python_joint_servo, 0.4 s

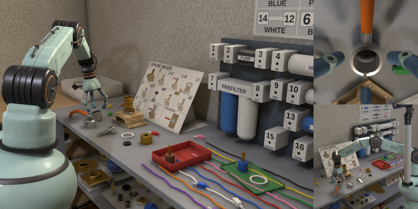R joints -48 60 54 -15 64 45, 447 467 69, 7 -12 -99, 98 17 5, 68, tips 0 -42 146, 36 21 147, -36 21 146. Torso joints 270. Base. Camera -345 -907 547, 63 72 -29, 75 -66 -1
arm.servo_j([-0.831, 1.049, 0.938, -0.266, 1.119, 0.787])
arm.gripper.move(0.068)
arm.move_thumb(0.000, -0.042, 0.146)
arm.move_index(0.036, 0.021, 0.147)
arm.move_middle(-0.036, 0.021, 0.146)
torso.move(0.270)
base.move(0.000, 0.000, 0.000)

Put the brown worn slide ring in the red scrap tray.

arm.servo_j([-0.726, 0.879, 1.041, -0.192, 1.134, 0.304])
arm.move_thumb(0.000, -0.043, 0.146)
